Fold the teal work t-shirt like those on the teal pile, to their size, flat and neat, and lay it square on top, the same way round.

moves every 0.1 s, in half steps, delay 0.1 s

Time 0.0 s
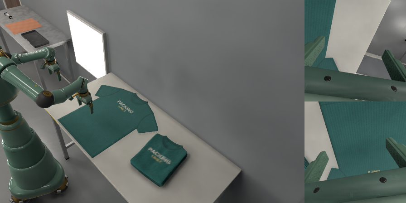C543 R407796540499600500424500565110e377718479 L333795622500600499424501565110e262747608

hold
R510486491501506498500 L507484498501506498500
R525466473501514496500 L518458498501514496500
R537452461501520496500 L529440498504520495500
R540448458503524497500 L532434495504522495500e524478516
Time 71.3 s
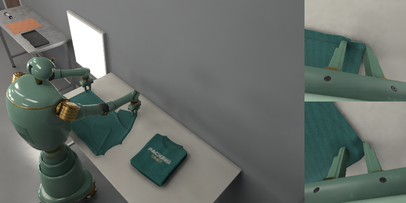C543 R486873605500600500563500577032e432812558 L376873675500600500572500570033e313806643

R497504497500500500496 L497504497501500498495
R495506496 L497504497
R494506493498500499496 L495504496500500500496
L495504496
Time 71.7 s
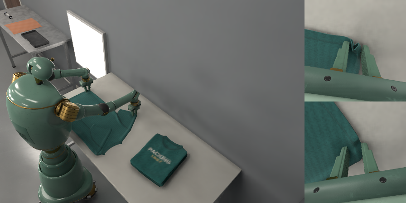C543 R486873605500600500563500577024e431813558 L376873674501600500572499569024e311806643

R495504496500500500495 L495504496500500500496
R496506494 L495504496
R496506494499500502496 L495504496500500500496
R494504493 L495504496
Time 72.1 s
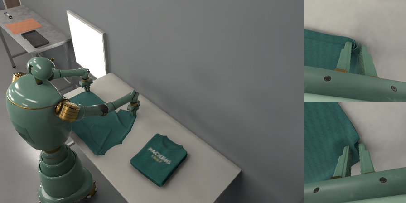C543 R485873604501600500563499577015e430814558 L375873673500600500572500570016e310806643

R495506496500500500497 L495504496500500500497
R495506496 L495504496
R493506495498500499497 L495504496500500500497
R493504495 L495504496
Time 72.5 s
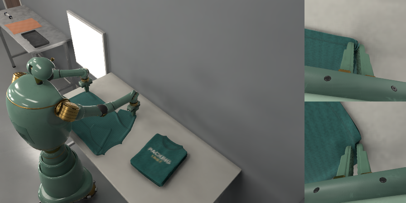C543 R485873604501600501563499577008e429815558 L375873673501600500572500570008e309807643

R495504496
R497506497
L496504499
R499506497499500502500
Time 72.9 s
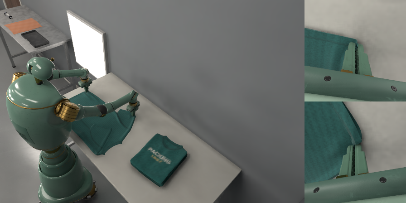C543 R484873603501600500563500577002e428816558 L374873672501600500572500570003e308807643

hold
R499504497 L498506499
hold
hold
R499506497 L498504499
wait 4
R498504499
hold
R499506497 L498506499
hold
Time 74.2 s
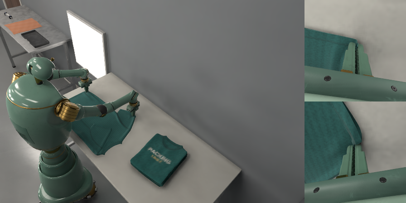C543 R484873603500600500563500577002e428816558 L374873672501600500572500570003e308807643

L498504499
hold
hold
R499504497
hold
hold
R498506499 L498506499
hold
L498504499
hold
R499504497
hold
L498506499
R498506499
L498504499
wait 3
R499504497
L498506499
hold
R500506500 L498504499
hold
